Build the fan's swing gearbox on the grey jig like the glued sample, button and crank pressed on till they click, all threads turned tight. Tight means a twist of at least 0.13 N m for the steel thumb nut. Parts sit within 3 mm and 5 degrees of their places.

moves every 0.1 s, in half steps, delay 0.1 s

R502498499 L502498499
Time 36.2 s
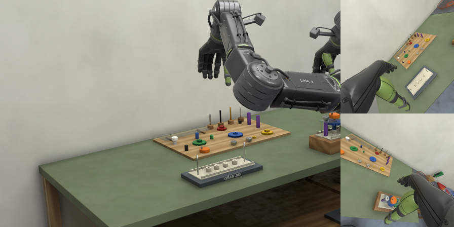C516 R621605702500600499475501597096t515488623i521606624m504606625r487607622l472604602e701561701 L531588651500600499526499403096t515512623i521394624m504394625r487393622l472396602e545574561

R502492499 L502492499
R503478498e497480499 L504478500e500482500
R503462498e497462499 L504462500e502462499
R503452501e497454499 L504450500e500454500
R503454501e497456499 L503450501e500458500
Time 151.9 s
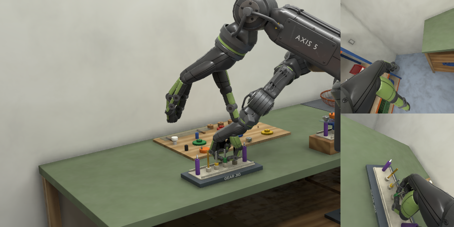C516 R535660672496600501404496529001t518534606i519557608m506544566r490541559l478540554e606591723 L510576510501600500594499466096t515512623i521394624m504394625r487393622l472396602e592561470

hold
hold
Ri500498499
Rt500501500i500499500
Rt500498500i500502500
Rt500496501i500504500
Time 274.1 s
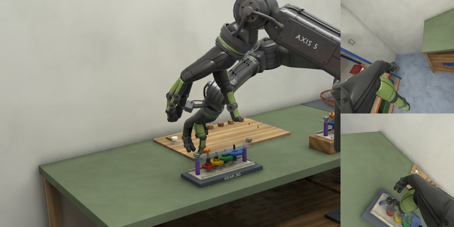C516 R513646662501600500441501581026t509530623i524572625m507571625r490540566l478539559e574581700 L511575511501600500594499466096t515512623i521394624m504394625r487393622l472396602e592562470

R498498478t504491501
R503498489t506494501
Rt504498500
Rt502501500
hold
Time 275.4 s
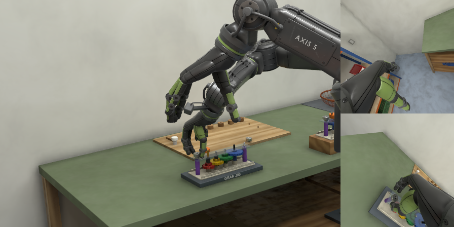C516 R512646659501600499441501581034t515522624i524572625m507571625r490540566l478539559e572581698 L510576511501600500594499466096t515512623i521394624m504394625r487393622l472396602e592562470

R466498506
R464496517e490492487
R473498533t500503500e500492500
R493498542
R513498541t499503500
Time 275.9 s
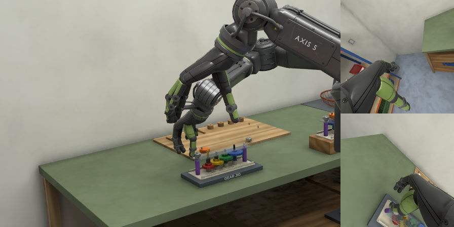C516 R505646664501600500441501581034t516522624i524572625m507571625r490540566l478539559e572580698 L510576510501600500594499466096t515512623i521394624m504394625r487393622l472396602e592561470

R530498526
R539498507t499500500
R538498486
R529498471t500499500
R509498462
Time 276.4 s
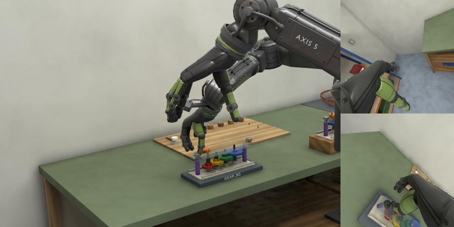C516 R513646665501600499441501581032t514524624i524572625m507571625r490540566l478539559e575581702 L511576510501600500594499466096t515512623i521394624m504394625r487393622l472396602e592561470

R493498462
R476498475t502499500
R464498494t503500500e480494475
R465498516t502501500
R475496532t502503500
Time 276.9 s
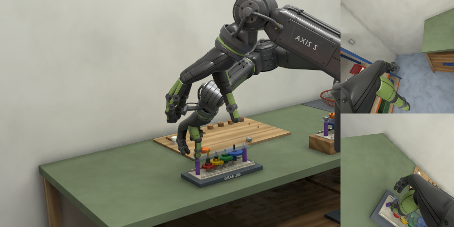C516 R506646660501600500441501581036t516520625i524572625m507571625r490540566l478539559e571580696 L510576510501600500594499466096t515512623i521394624m504394625r487393622l472396602e592562470

R494496541
R513498541t500503500
R530498526t499501500
R539498507t498500500
R537498484
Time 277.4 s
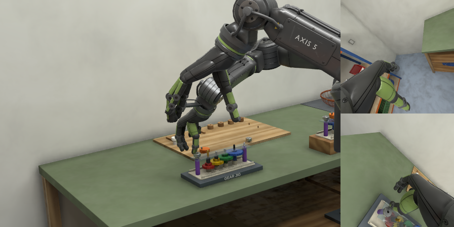C516 R511646667501600499441501581033t516523625i524572625m507571625r490540566l478539559e576580702 L511576511501600500594499466096t515512623i521394624m504394625r487393622l472396602e592562470

R529498471
R511500461t500498500
R496498463t501498500e476496472
R494498475t503498500
R499498491
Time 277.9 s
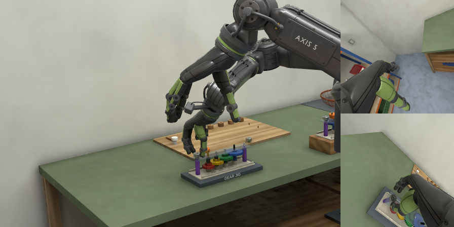C516 R512646659501600500441501581034t514522624i524572625m507571625r490540566l478539559e572580698 L510576510501600500594499466096t515512623i521394624m504394625r487393622l472396602e592562470

Rt501500500
R504498502t500501500
hold
hold
R505500497i500501500
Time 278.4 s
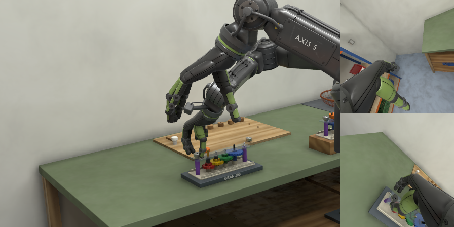C516 R512646659501600499441501581034t515522624i524572625m507571625r490540566l478539559e572580698 L510576511501600500594499466096t515512623i521394624m504394625r487393622l472396602e592562470

R508500493500496500500t500505499i499499500m500498499
R509500495500468500500t500501500i500498500m500499500
R506498499498440501500t500504499i500499500m500498499
R505498501499428503500t500508498i500497499m500496499r500501498l501501498e541490548
R504498502501424502500t500501500i499500500m500499500r499500500l501500500
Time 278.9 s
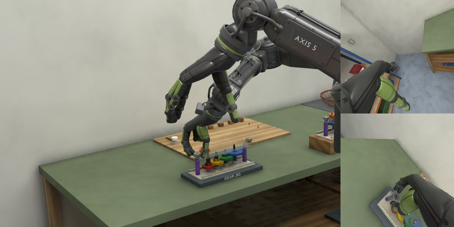C516 R513646658501600499416501554027t515527623i524570625m507569624r490540565l478539559e578579705 L510576511501600500594499466096t515512623i521394624m504394625r487393622l472396602e592562470

R504496502500424500500t500504500i500498500m500498500r500500499l501500499
R504498502500424500500t499494502i500501501m500502501r500500502l500500502e542492535
R501498502498424501500r500500501l500500501
R501498502498426501500
R502498503500430500500t500498500e520482514
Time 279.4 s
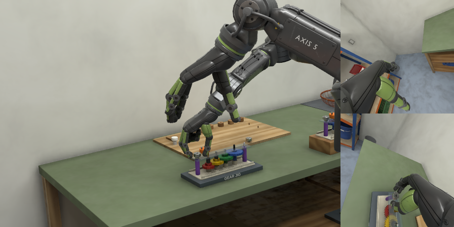C516 R513647658502600500402501480030t515524625i524570625m507569625r490540566l479539560e589577714 L510576510501600500594499466096t515512623i521394624m504394625r487393622l472396602e592561470

R504498502500432500500e510470505
R501496502499436503500
R501498502499440503500
R501496502498440501500e498540501
R502498503500432500500e496566498
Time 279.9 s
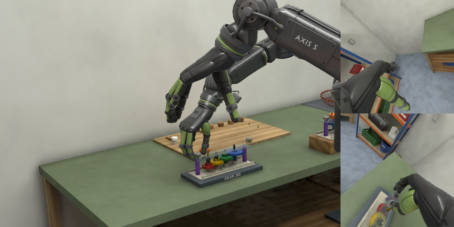C516 R513646658501600499425500434031t515524624i524570625m507569625r490540566l479539560e590577715 L510576510501600500594499466096t515512623i521394624m504394625r487393622l472396602e592562470

R504500502500426500500
R503500501500424500500
R502498499501422502500
R502498499501422502500
R502498499500424500500
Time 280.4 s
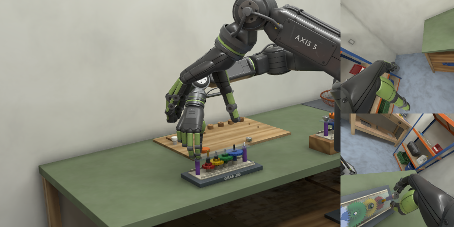C516 R513646658501600500485500401031t515524624i524570625m507569625r490540566l479539560e582589708 L510576510501600500594499466096t515512623i521394624m504394625r487393622l472396602e592562470

R503498501500424500500e443504441
R503498501500428500500
R504498500500442500500
R505498497500458500500
R504498500501478502500
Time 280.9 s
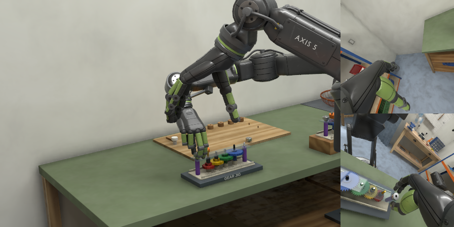C516 R513646657501600499541498409031t515524624i524570625m507569625r490540566l479539560e570590694 L510576510501600500594499466096t515512623i521394624m504394625r487393622l472396602e592562470

hold
hold
hold
R501500502t500506500i500495500m500495500
R500500500
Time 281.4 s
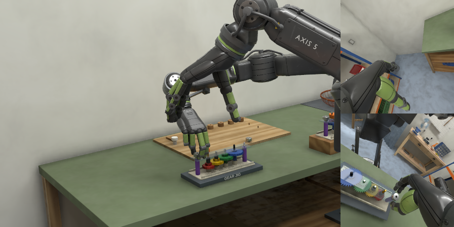C516 R513646658501600499544499410029t515524625i524569625m507569625r490540566l479539560e570589694 L510576511501600500594499466096t515512623i521394624m504394625r487393622l472396602e592562470

R502500499500502500500i500495500m500495500
Rt500505500i500495500m500495500
R504498502500504500500t500499500i500495500m500495500
R503498501500508500500t500499500i500495500m500495500
R503498501500512500500i500495500m500495500
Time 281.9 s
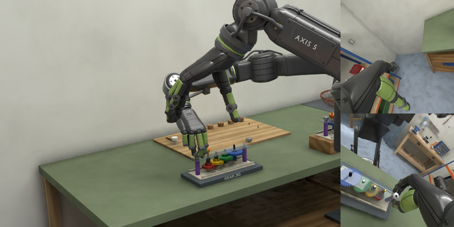C516 R513646657501600500541499409017t515528625i524561626m507561625r490540566l479539560e570590694 L510576511501600500594499466096t515512623i521394624m504394625r487393622l472396602e592562470

R503498501500518500500i500494500m500501500e512494516
R502498503500526500500t501507499i500497499m500498499
R500498504500536500500t502516496i499495498m499494497r500500498l500500498
R501498506498554501500t503524492i498491495m499489495r500500497l501500497
R503498505499568503500t503519494m499490496e551492558
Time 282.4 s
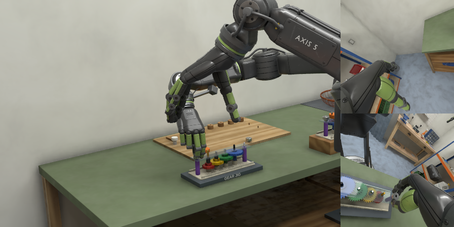C516 R513647658501600500512499401013t515531624i524560626m506559625r490540564l479539558e576590702 L510576510501600500594499466096t515512623i521394624m504394625r487393622l472396602e592562470

R503498505501574502500t502515495i498491496m500492496r500500497l501501497
R503496505500576500500t502516495i497489497m500491496r500500497
R503496505500578500500t502518494i497488496m500489495l500500498
R504496502500578500500t502519493i497487495r500500497l500500498
R505498504498572501500l500500498e528462523
